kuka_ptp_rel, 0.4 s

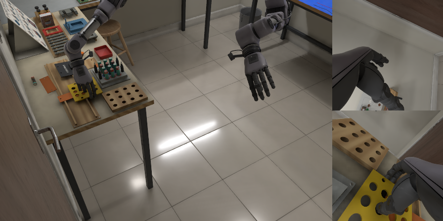R joints 9 30 54 75 -59 -87, 407 -451 824, 2 1 -100, 66 75 2, 58, tips 15 10 124, 24 83 125, 5 83 125, -11 40 66, -27 38 59. L joints -10 20 122 159 57 -169, 480 332 1080, 34 53 -78, -92 2 -39, 96, tips 15 12 123, 26 -105 124, 5 -106 125, -16 -106 122, -40 -102 103. Torso joints 659. Base. Camera 1366 306 1778, -68 -25 -69, -33 94 -2

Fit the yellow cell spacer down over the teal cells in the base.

R: PTP_REL {A1 -0.63, A2 0.27, A3 1.28, A4 -0.05, A5 -0.10, A6 0.87}
R: GRIP(41.4)
R: SET_thumb({thumb_x 0.1, thumb_y 11.7, thumb_z -2.1})
R: SET_index({index_x -1.0, index_y -7.3, index_z -1.0})
R: SET_middle({middle_x 0.0, middle_y -7.4, middle_z -1.1})
R: SET_ring({ring_x -0.1, ring_y 0.0, ring_z -3.6})
R: SET_little({little_x 0.0, little_y 0.0, little_z -1.4})
